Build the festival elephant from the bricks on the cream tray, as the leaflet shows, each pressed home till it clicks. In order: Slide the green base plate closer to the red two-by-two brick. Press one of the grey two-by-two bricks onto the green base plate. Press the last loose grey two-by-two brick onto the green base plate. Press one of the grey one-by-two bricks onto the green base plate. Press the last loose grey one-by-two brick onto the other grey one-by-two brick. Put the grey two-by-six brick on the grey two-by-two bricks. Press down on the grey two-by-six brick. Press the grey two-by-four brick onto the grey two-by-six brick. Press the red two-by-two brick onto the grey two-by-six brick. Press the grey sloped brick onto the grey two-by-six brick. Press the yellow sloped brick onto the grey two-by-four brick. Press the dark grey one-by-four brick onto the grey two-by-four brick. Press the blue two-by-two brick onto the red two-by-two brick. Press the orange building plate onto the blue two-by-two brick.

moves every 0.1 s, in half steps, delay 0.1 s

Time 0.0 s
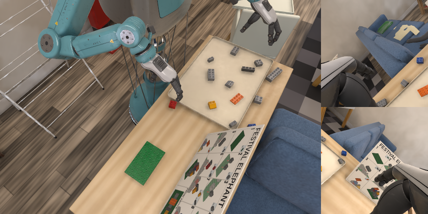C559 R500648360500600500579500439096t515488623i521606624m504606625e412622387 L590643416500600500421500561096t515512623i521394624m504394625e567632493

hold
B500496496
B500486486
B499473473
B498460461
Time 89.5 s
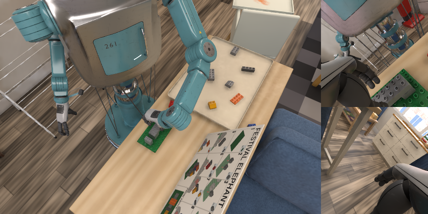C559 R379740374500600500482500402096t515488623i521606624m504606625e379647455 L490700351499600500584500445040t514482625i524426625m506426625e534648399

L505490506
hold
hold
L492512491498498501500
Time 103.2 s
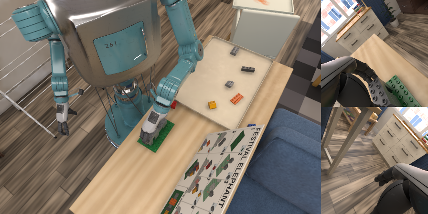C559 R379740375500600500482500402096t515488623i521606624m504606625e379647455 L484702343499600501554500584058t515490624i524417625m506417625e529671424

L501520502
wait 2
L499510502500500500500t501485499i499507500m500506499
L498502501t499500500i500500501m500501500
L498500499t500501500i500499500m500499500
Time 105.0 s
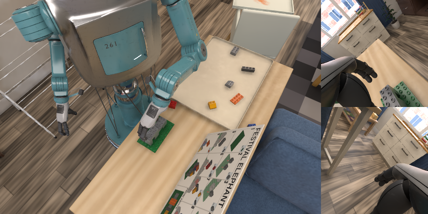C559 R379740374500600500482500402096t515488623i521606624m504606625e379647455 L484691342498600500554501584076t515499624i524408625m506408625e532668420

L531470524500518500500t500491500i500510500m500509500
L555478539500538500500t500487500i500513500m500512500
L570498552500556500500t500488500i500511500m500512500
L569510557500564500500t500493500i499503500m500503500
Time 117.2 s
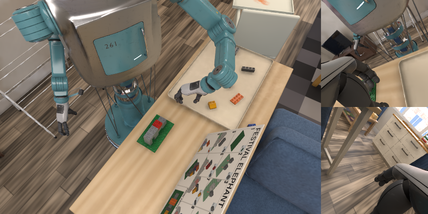C559 R379740374500600500482500402096t515488623i521606624m504606625e379647455 L527693377499600500600501495044t515483624i524424625m506424625e561653437

L611514570501434498500e525466636
L608516571502434499500
L608518571501436498500
L608520571501442498500
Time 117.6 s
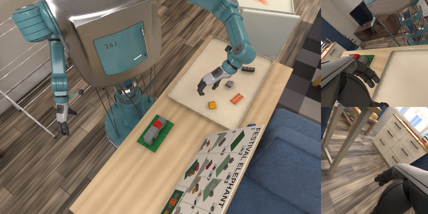C559 R379740374500600500482500402096t515488623i521606624m504606625e379647455 L554696394499600500588501548044t515483624i524424625m506424625e567642472

L609520569501448498500
L607522569500458500500
L599526562500468500500
L574530547
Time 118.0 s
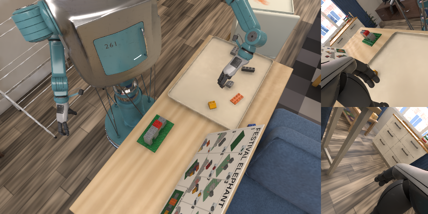C559 R379740374500600500482500402096t515488623i521606624m504606625e379647455 L576701409499600499568501574044t515483624i524424625m506424625e568630485

L545528530502496499500
L519518514
hold
hold
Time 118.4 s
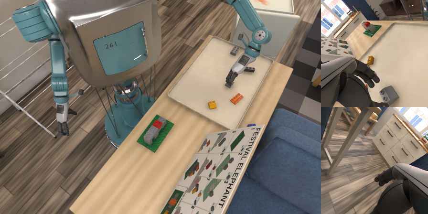C559 R379740374500600500482500402096t515488623i521606624m504606625e379647455 L582705413500600500566500575044t515483624i524424625m506424625e567631485

hold
L495516496
L491530495498500499500
L493534496
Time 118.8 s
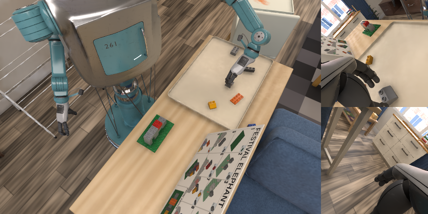C559 R379740374500600500482500402096t515488623i521606624m504606625e379647455 L581707412500600500566500575044t515483624i524424625m506424625e567632485

L498530499
L500524500
L500518500
L500510500
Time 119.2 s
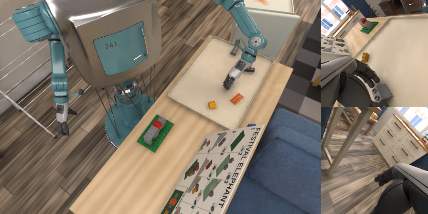C559 R379740374500600500482500402096t515488623i521606624m504606625e379647455 L581713412500600500566500575044t515483624i524424625m506424625e565637483

hold
hold
Lt500496500i500502500m500502500
Lt500494500i500505500m500504500
hold
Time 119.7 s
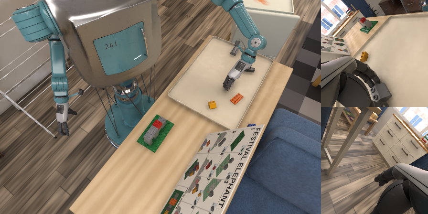C559 R379740374500600500482500402096t515488623i521606624m504606625e379647455 L581714412500600500566500575041t515481624i524425625m506425625e565638483

Lt500496500i500505500m500504500
Lt500496500i500505500m500504500
Li500505500m500504500
Lt500501500i499500500m500504500
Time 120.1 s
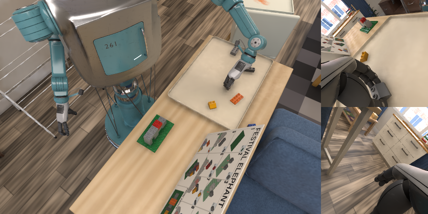C559 R379740374500600500482500402096t515488623i521606624m504606625e379647455 L581714412500600500566500575030t515476624i524431625m506430625e565638483

Lt499500500i500501500m500499500
Lt501489498i499505499m500503499
Lt502477494i499511497m500508497
Lt503471490i498514495m499513495
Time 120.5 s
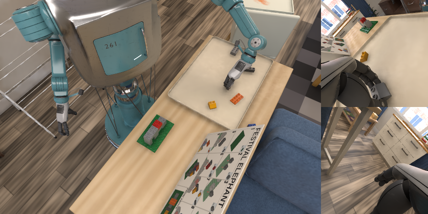C559 R379740374500600500482500402096t515488623i521606624m504606625e379647455 L581714412500600500566500575028t515474624i524432625m506431625e565638483

L500492500t503474491i498515496
L500484500t503473491i498515496m499513496
L500472500
L500464500m500513495
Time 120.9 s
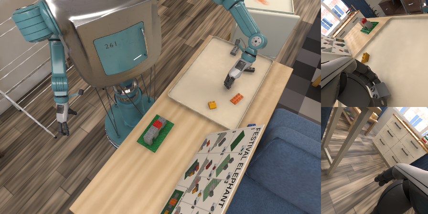C559 R379740374500600500482500402096t515488623i521606624m504606625e379647455 L581711412500600500566500575026t515473624i523433625m506432625e565637483

L500462500
L500468500
L500480500
hold
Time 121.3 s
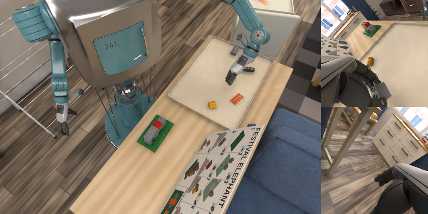C559 R379740374500600500482500402096t515488623i521606624m504606625e379647455 L581704412500600500566500575026t515473624i523433625m507433625e567631485

hold
hold
L484492483500502500500
L463486464500506500500
L438482442500520500500
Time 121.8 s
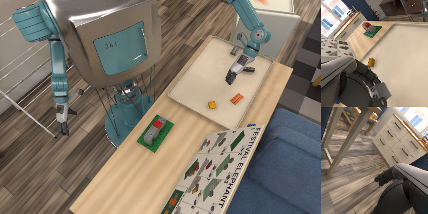C559 R379740374500600500482500402096t515488623i521606624m504606625e379647455 L580703411500600500567500575026t515473624i523433625m507433625e567631485

L419482427500534500500
L411480418500546500500
L410480415499554502500
L409482417499560502500
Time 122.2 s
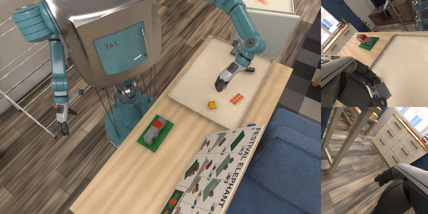C559 R379740374500600500482500402096t515488623i521606624m504606625e379647455 L564699396500600500582500558026t515473624i523433625m507433625e567641475

L408482421500564500500
L404484428500564500500
L400486435500564500500
L393490444500564500500
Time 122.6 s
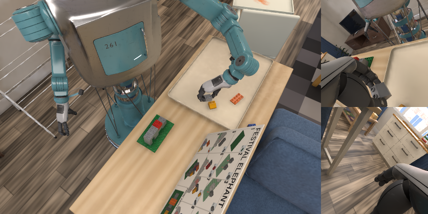C559 R379740374500600500482500402096t515488623i521606624m504606625e379647455 L542695378500600500600500509026t515473624i523433625m507433625e563652443

L388492449502562501500
L384492454502558501500e453496390
L384492456500554500500e453482397
L385496458500544500500e444486405
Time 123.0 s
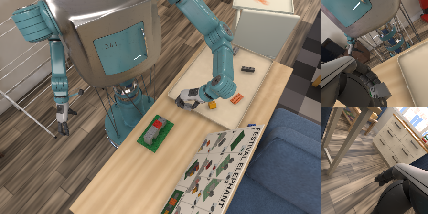C559 R379740374500600500482500402096t515488623i521606624m504606625e379647455 L518693367500600501593500464026t515473624i523433625m507433625e553651419

L391500460499534502500e439488416
L417508470499520502500e455488441
L445516480e470494468
L474518490
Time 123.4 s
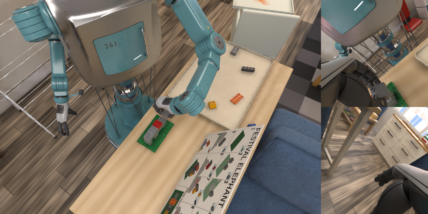C559 R379740374500600500482500402096t515488623i521606624m504606625e379647455 L499694360500600501584501445026t515473624i523433625m507433625e544649407

L492510498
L500504500
L500502500
hold
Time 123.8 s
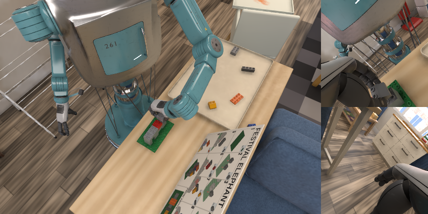C559 R379740374500600500482500402096t515488623i521606624m504606625e379647455 L495696358500600501584501446026t515473624i523433625m507433625e542650405

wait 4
L499502504
L498504506498500499500
L499508504
L499512502
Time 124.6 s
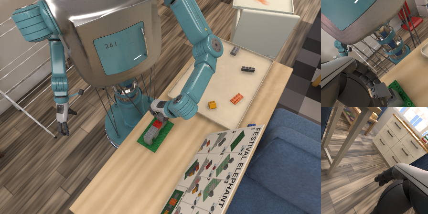C559 R379740374500600500482500402096t515488623i521606624m504606625e379647455 L495697359500600500584500446026t515473624i523433625m507433625e542651406

L500516500
L501518498
L499516498
L499514498
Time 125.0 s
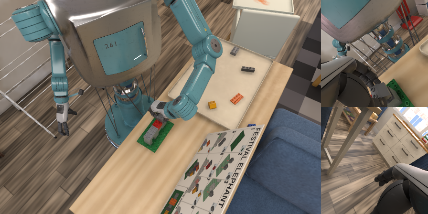C559 R379740374500600500482500402096t515488623i521606624m504606625e379647455 L495701359500600500584500446026t515473624i523433625m507433625e541652406

L498510499
L500510500
L500512500
L500514500
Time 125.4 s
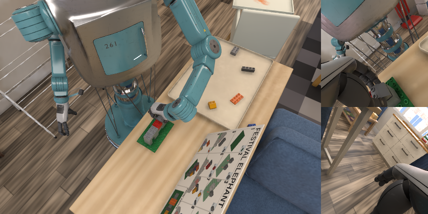C559 R379740374500600500482500402096t515488623i521606624m504606625e379647455 L495703359500600500584500446026t515473624i523433625m507433625e540652406

L502516501
L502520501
hold
hold
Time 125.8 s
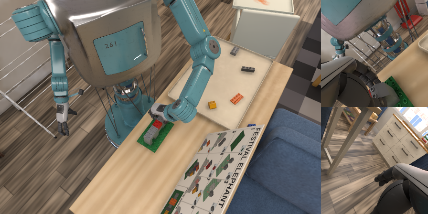C559 R379740375500600500482500402096t515488623i521606624m504606625e379647455 L495704359499600500584500445026t515474624i523433625m507433624e540652406

hold
L499506502t501486496i499507498m499506498
L499500502t499500500i500501500m500501500
L500500500t500501500i500499500m500499500
L500498500t500501500i500498500m500498500
L500492500t500501500i500498500m500498500
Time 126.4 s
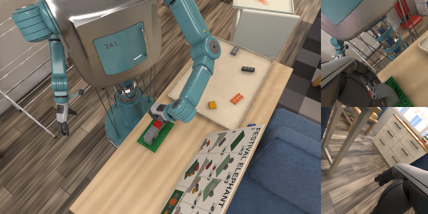C559 R379740374500600500482500402096t515488623i521606624m504606625e379647455 L495703359500600500584500445029t515476625i523432625m507432625e540652406

L500484500t500502500i500497500m500497500
L500474500t500508500i500493500m500493500
L504466501t500506500
L521466508500496500500
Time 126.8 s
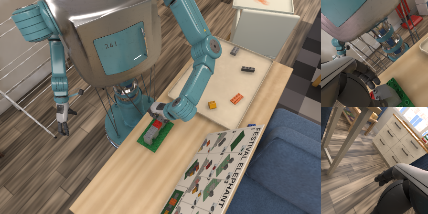C559 R379740374500600500482500402096t515488623i521606624m504606625e379647455 L495700359500600500584500446037t515479625i523428625m506428625e541652406

L545472517500490500500
L578486531500476500500m500500501
L605500541500462500500
L618508547500450500500
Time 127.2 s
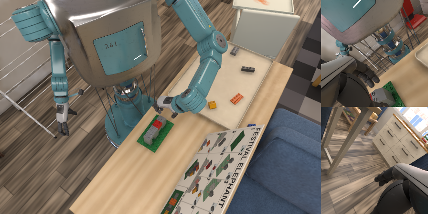C559 R379740374500600500482500402096t515488623i521606624m504606625e379647455 L504695362500600500588500453044t515483624i523424625m506424625e549650413

L620512547502444501500
L620516547502440501500e557482612
L618518547500442500500
L616520546500450500500
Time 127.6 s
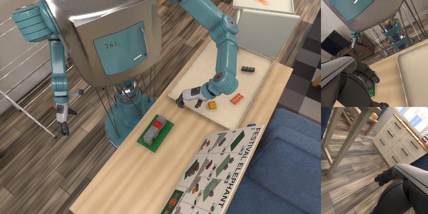C559 R379740374500600500482500402096t515488623i521606624m504606625e379647455 L529697373500600500600500492044t515483624i523424625m506424626e563649436

L609526542500458500500
L584530533500474500500
L556532523501490498500
L528520510501498498500
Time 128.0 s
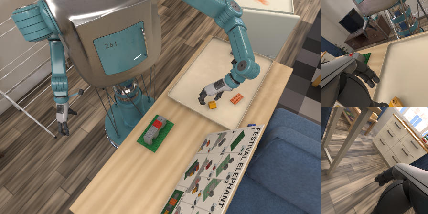C559 R379740374500600500482500402096t515488623i521606624m504606625e379647455 L553703382499600500597501523044t515483624i523424625m506424626e568645453

hold
hold
hold
L498516499
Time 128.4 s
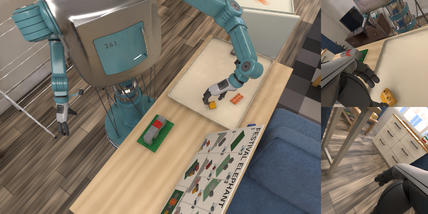C559 R379740374500600500482500402096t515488623i521606624m504606625e379647455 L555705383500600500597500523044t515483624i523424625m506424626e568645453

L498532499
L498536499
L500530500
L500524500
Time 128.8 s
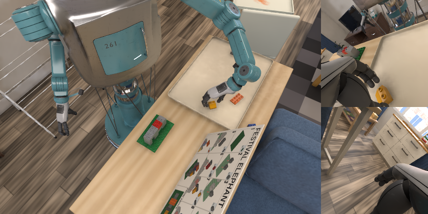C559 R379740374500600500482500402096t515488623i521606624m504606625e379647455 L555711383500600500597500523044t515483624i523424625m506424626e567647452

L500518500
L500510500
hold
hold
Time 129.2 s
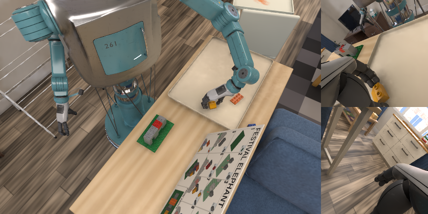C559 R379740374500600500482500402096t515488623i521606624m504606625e379647455 L555714383500600500597500523044t515483624i523424625m506424626e565649451

Lt500497500i500503500m500503500
Lt500494500i500505500m500506500
Li500505500
Lt500495500i500505500m500506500
Lt500496500i500505500m500506500
Lt500496500i500505500m500506500
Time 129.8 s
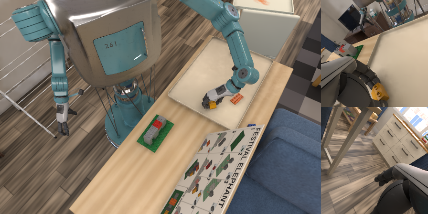C559 R379740374500600500482500402096t515488623i521606624m504606625e379647455 L555714383500600500597500523032t515477625i523430625m506430626e565649452

Lt500501500i500505500m500501500
L500492500t500494498i500502499m500503498
L500484500t501482496i499506498m500508497
L500472500t503472491i499511496m499512495
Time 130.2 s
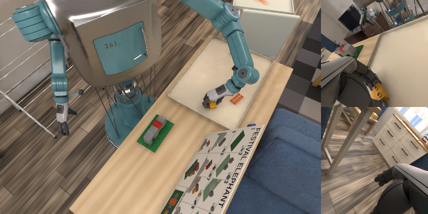C559 R379740374500600500482500402096t515488623i521606624m504606625e379647455 L555713383500600500597500523029t515477625i524434626m507433626e566648452

L502464501t503471490i499513496m499514494
L502462501i498514496m499515494
L500466500
L500480500
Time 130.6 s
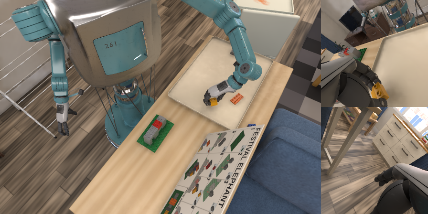C559 R379740374500600500482500402096t515488623i521606624m504606625e379647455 L555706383500600500597500523026t515474624i524433625m506434625e567646453

hold
hold
L475492484500504500500
L449484468500508500500
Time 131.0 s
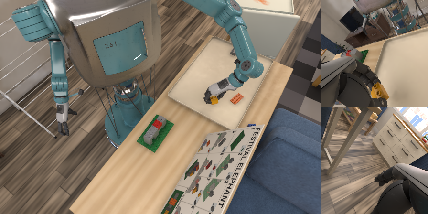C559 R379740374500600500482500402096t515488623i521606624m504606625e379647455 L555704383500600500597500523026t516474624i523433625m506434625e568645453

L420480452500520500500e489512445
L399478439499530502500e480514419
L386476433499540502500
L384476433502548501500
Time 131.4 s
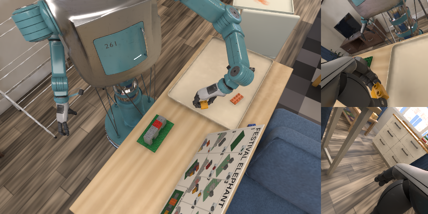C559 R379740374500600500482500402096t515488623i521606624m504606625e379647455 L539700374500600500600500510026t516474624i523433625m506434625e565648442

L384480433502552501500
L385482431500552500500
L385486431500550500500
L385488431500548500500
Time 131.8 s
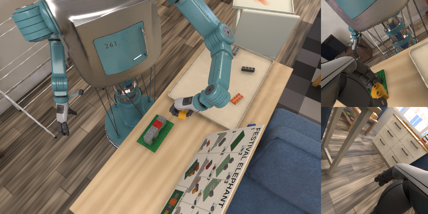C559 R379740374500600500482500402096t515488623i521606624m504606625e379647455 L514695359500600501596501473026t516474624i523433625m506434625e553649416

L386490433500542500500
L389494437500534500500e390454405
L412506451500520500500e410452430
L441516466e438464457
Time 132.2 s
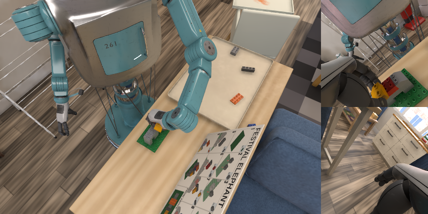C559 R379740374500600500482500402096t515488623i521606624m504606625e379647455 L490694345500600502583502444026t516474624i523433625m506434625e530642393

L474516482498500499500e468480480
L492510493e492492493
hold
hold
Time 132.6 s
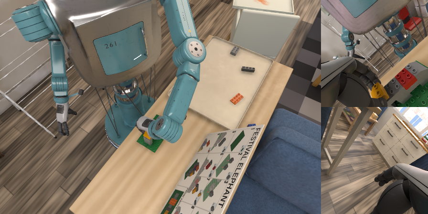C559 R379740374500600500482500402096t515488623i521606624m504606625e379647455 L482696340500600502581501442026t516474624i523433625m506434625e521637387

hold
hold
Lt501473490
hold
hold
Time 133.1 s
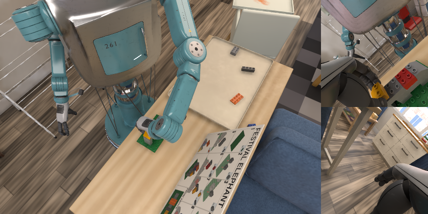C559 R379740374500600500482500402096t515488623i521606624m504606625e379647455 L482696340500600502581501442026t515474624i523433625m506434625e522637387

L500502500
L499504502
L499504502e503494497
L499506502e501492496
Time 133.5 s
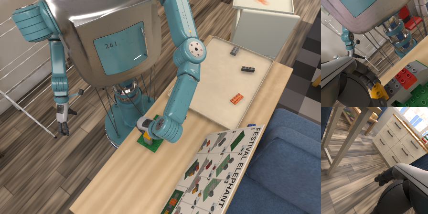C559 R379740374500600500482500402096t515488623i521606624m504606625e379647455 L482697340500600502581501442026t515474624i523433625m506434625e522637387

L500506500e499494498
L498508499e497496497
L500510500e499496496
L502514501
